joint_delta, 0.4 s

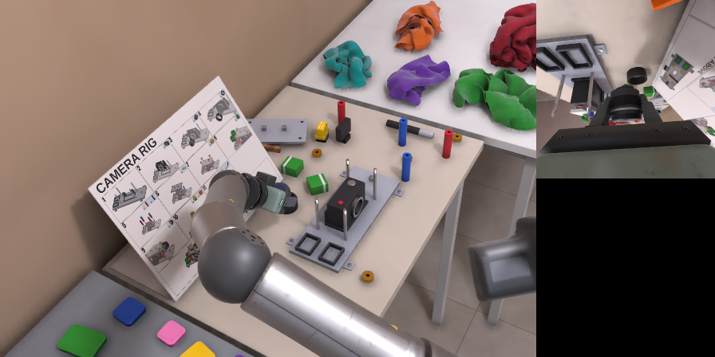R joints -16 57 -54 91 0 32 76, 583 -333 101, 0 -70 -71, 100 0 0, 49. Torso joints 485. Base. Camera -17 444 1063, 46 -57 -68, -83 -55 -10

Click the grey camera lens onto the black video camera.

R568360525570560502474490
